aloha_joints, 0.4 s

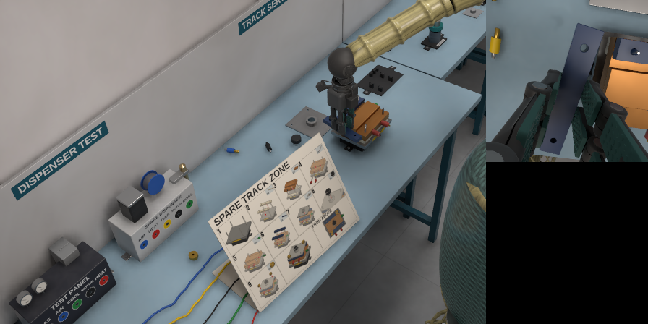R joints 120 33 58 111 -70 -69 -114, 674 -71 149, 0 0 -100, 4 -100 0, 24. Torso joints 643. Base. Camera -333 953 1440, 60 -38 -70, -62 -78 -11
[2.097, 0.572, 1.020, 1.945, -1.230, -1.204, -1.994, 0.21, 0.643, 0.000, 0.000, 0.000]

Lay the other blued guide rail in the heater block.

[2.184, 0.656, 0.942, 1.949, -1.186, -1.209, -1.588, 0.00, 0.644, 0.000, 0.000, 0.000]
